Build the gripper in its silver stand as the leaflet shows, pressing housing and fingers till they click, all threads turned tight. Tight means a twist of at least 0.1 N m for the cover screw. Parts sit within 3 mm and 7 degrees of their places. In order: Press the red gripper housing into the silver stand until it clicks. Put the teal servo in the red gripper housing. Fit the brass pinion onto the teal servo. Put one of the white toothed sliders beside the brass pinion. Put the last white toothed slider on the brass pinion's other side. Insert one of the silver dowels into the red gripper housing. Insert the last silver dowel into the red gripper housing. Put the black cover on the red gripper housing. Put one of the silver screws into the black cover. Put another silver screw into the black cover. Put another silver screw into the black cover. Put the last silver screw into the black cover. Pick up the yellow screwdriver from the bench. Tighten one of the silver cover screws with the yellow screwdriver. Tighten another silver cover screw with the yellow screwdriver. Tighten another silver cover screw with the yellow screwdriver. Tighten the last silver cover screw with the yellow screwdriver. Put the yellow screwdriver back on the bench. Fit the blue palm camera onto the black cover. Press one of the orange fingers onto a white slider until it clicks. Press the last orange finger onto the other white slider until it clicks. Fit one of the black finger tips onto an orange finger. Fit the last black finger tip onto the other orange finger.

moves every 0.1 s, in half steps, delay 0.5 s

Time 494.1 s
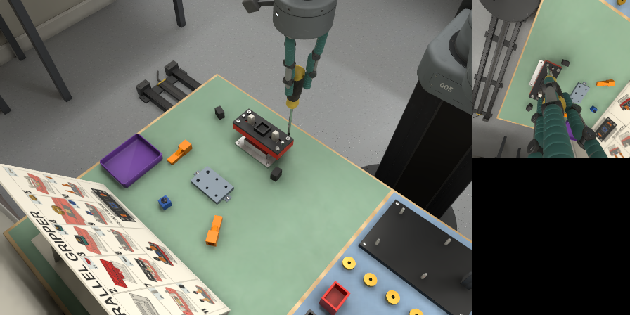C554 R523637391500600500544500410030e575541376

R461520558487442547500
R463526555493444551500e494524563
R463530555496444552500
R464532554499446555500
R462534553503450558500
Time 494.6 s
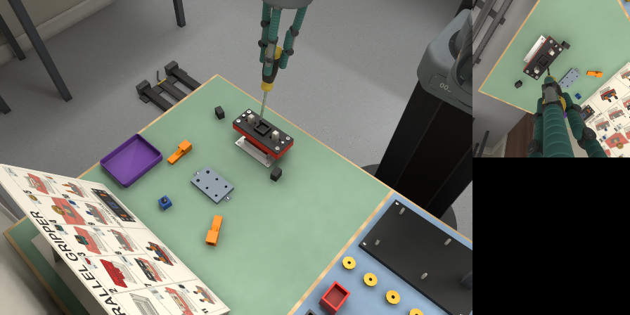C554 R511634402485598487568501427030e570541384

R459536552506454560500
R458538550509456561500
R456542549512460564500
R454544546513464566500
R452550544516468567500
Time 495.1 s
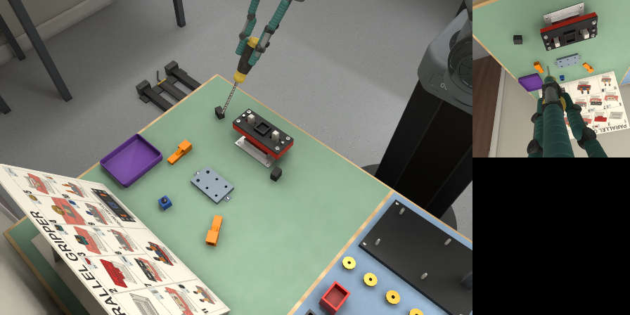C554 R500641415455582465588535469030e567548402

R449558543517474567500e476640576
R443576539515482557500e468648563
R445590534513490540500
R463598520507496521500
R484592509
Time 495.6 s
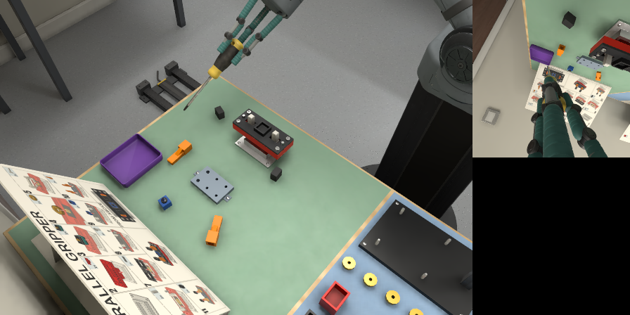C554 R488652428433553448559580505030e560570427

R496562502
R499534498
R499526498
R500528500
R500526500
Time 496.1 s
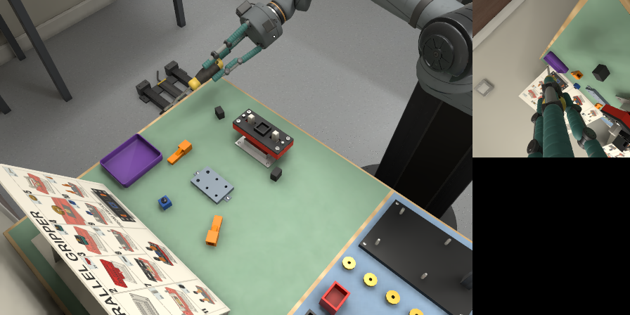C554 R476674436425531441524595519030e551606444

R502518499500500500510
R502512499500500500504
R500510500
R500512500
R500516500500500500503
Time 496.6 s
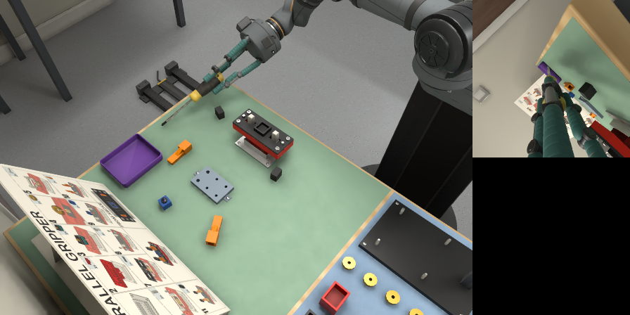C554 R475684436425531442525595519030e550616445

R500518500
R500516500
R500514500
R500514500502500499503
R500510500
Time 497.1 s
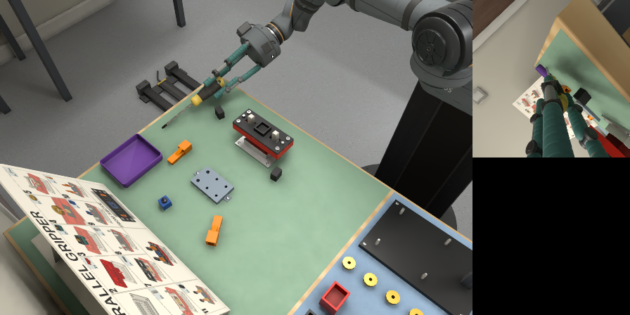C554 R475687436425531442525595519035e549619446

R500508500500502500510
hold
R500502500500500500500
hold
hold
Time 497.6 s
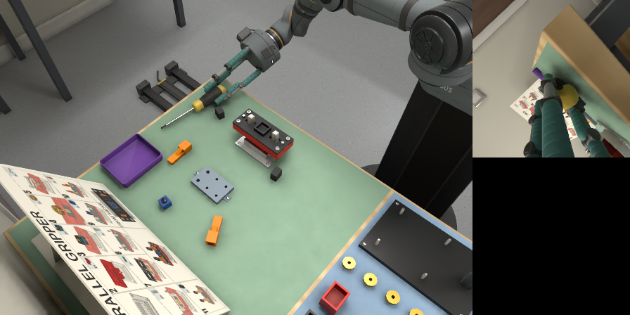C554 R475691436425531442525595520041e549623447

hold
R502484499
R500466500
R500440500
R500424500e511440485
R500432500
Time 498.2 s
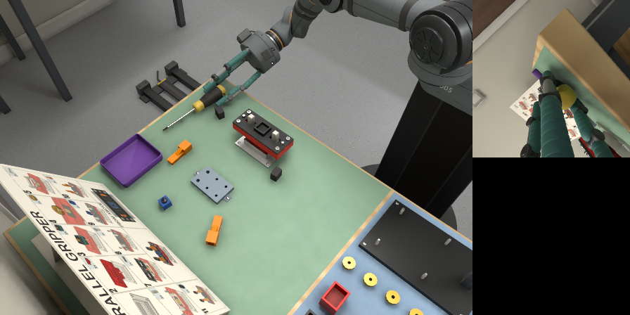C554 R475692436425531442525595519051e549623447

R499454498
R498478501
hold
hold
hold
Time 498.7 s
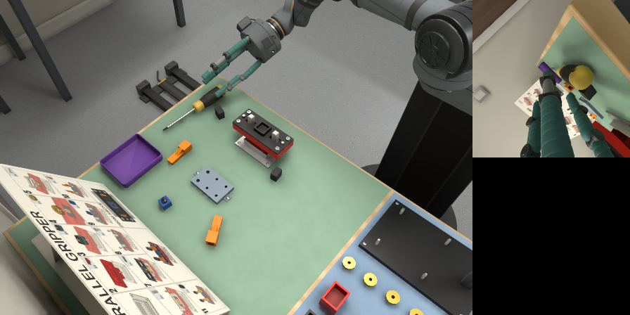C554 R475681436424532443525595519051e551614444

B500496500
B500486500
B500472500
B500458500
B500448500
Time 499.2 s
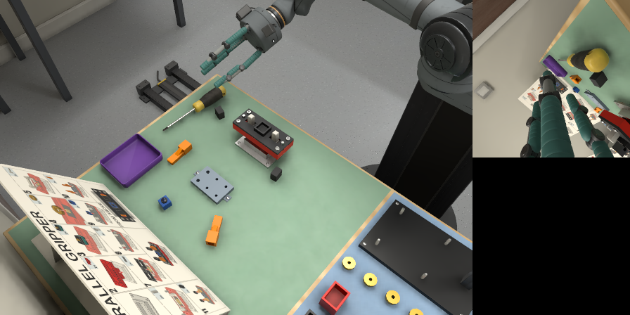C554 R475675436425532442525595519051e551609443

B500441500
B500439500
B500442500
B500448500
B500458500
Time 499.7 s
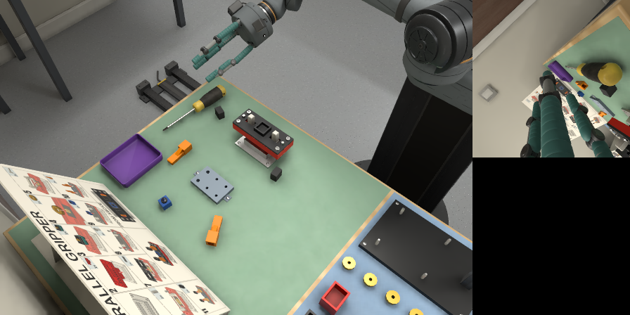C554 R468674443424531442525595519051e543609450

B500470500
B500485500
hold
hold
hold
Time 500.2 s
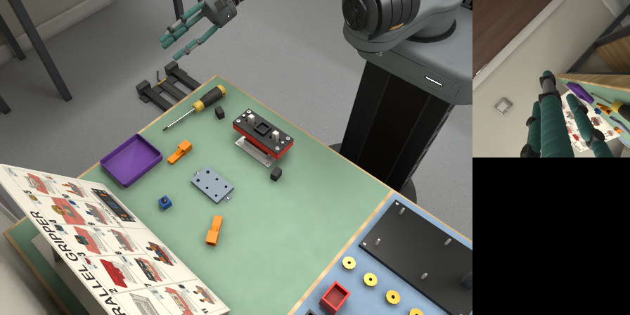C554 R444675464425531442525595519051e520609471

hold
hold
hold
R501498497
R502492488
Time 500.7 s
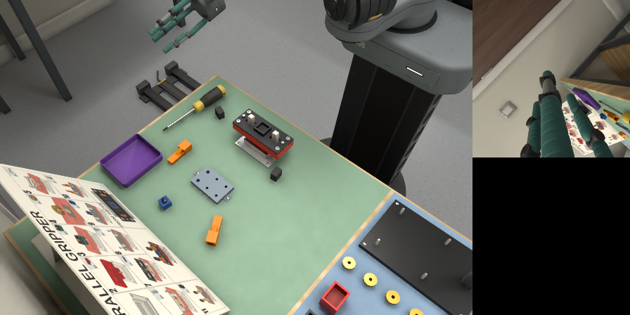C554 R439674469425531442525595519051e514609477

R503486471502500499500
R506490437510498498500
R510502407517496495497
R510510389529490492500
R511514389540486487500
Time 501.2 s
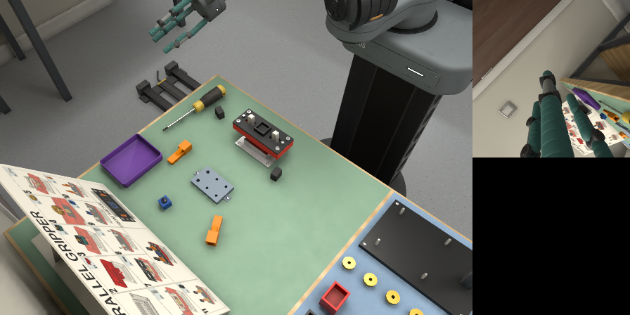C554 R439675469425531442525595519051e514609476

R514514390548482484500
R515514392549480483500
R515514392550476481500
R514516390550474479497
R514516390547472478500
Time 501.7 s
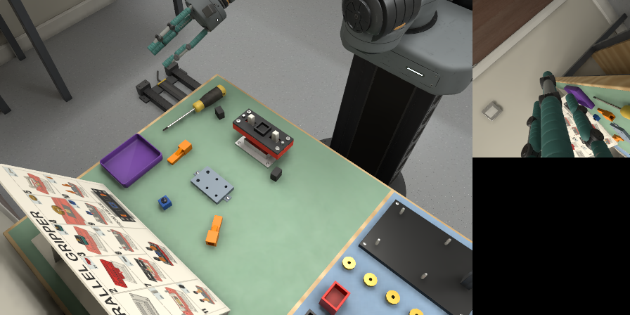C554 R441674451428541444526591532048e516598463

R514514390545470479496
R515514392543468478500
R516514393541466474500e453462398
R513512399537466474500e453478405
R511510402533468475497e455490410
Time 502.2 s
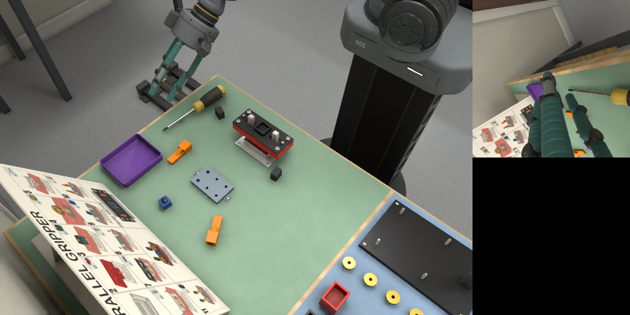C554 R445678422446573458527563573048e517578434

R514510401528468475500
R516510395528468473500
R516512395524472475500
R516512395518478481500
R513508412511486489500
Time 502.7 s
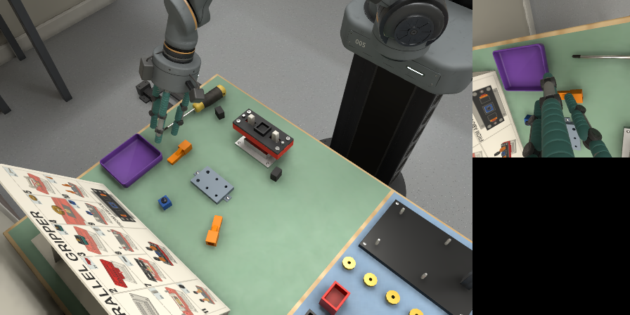C554 R449681393473594478510525596044e508568406

R509506435504492494500
R505504465
hold
hold
hold
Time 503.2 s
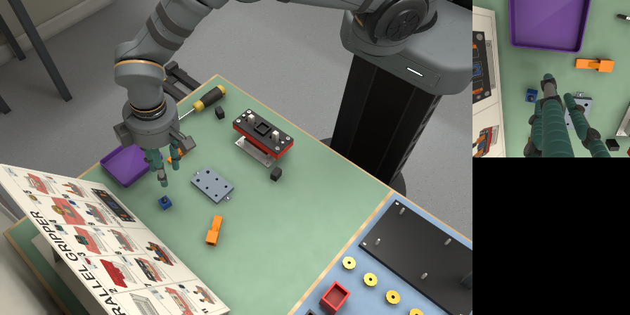C554 R453684366498600498487501599041e499575383

R500512500498498501500
R499526503
R499536503500498500500
R499538503
R500530500
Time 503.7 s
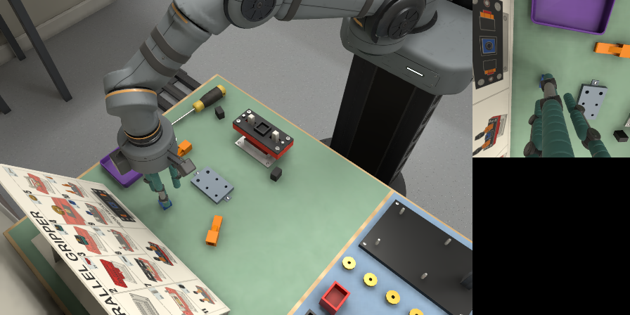C554 R454685357500600500484500599041e499579377

R500516500
R500506500
hold
hold
R500500500500500500481
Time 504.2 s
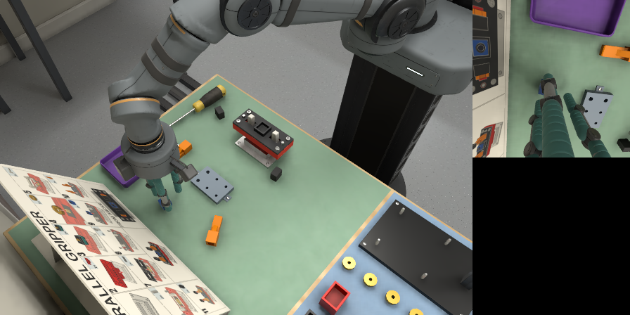C554 R454691358500600500482500598041e497583377

hold
hold
hold
hold
hold
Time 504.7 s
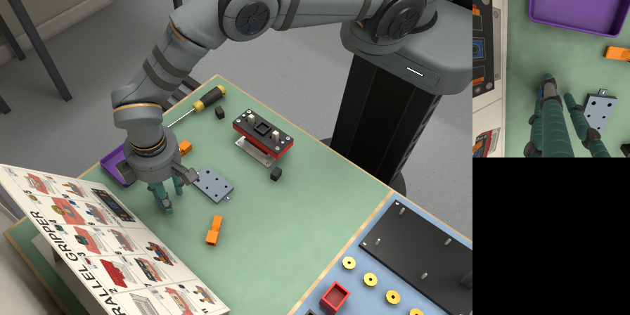C554 R454694358500600500482500598041e497585377

hold
R500498500500500500495
hold
R500500500
hold
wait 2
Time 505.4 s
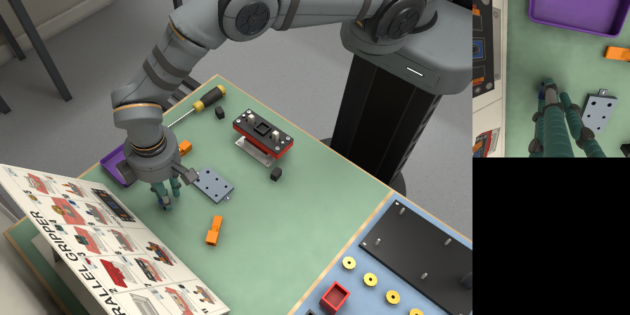C554 R454694358500600500482500598026e497585377

R501488502
R506476504
R526468520
R550464535500498500500
R569462549500496500500
R581464559502494499500
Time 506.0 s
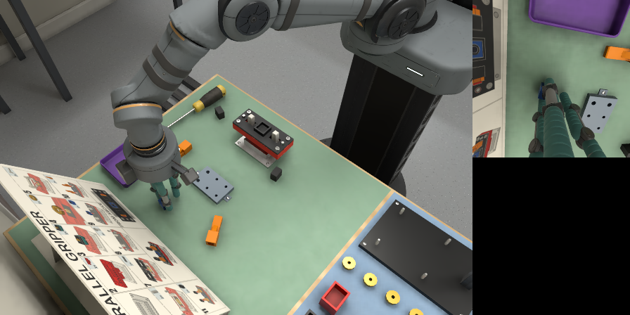C554 R454694358500600500482500598026e497585377

R587468563501494497500
R588470565503494497500
R588470565503492497500
R586468565503492497500
R588468565503494497500e562454533
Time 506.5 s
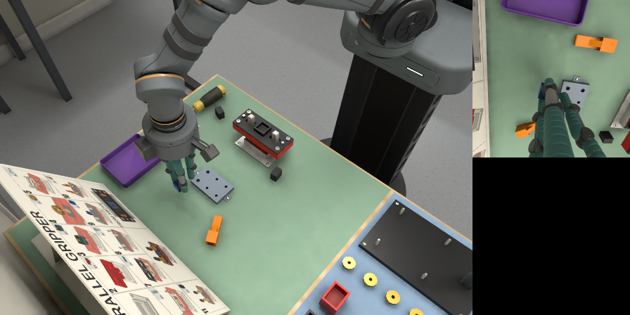C554 R466685366499600499480501598026e504572381

R586470564503494497500
R586474564503494497500
R582478561
R563492547501498497500
R541506530501498497500e523496514
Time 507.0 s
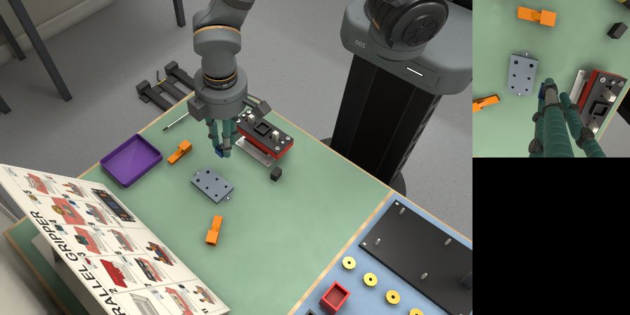C554 R489676384499600499474501597026e519555390

R519514514
R506514504
hold
hold
hold
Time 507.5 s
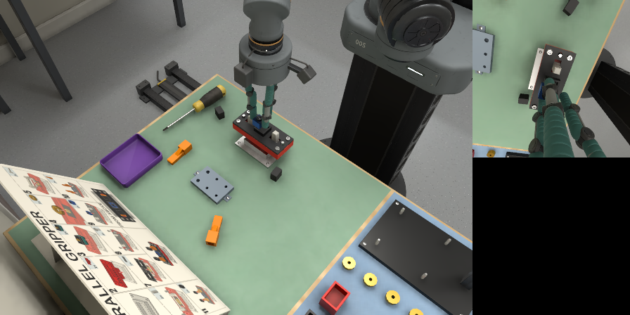C554 R509671398500600499471501596026e534545399

R500500500
hold
R498502501
R497506499500498500500
R497508499
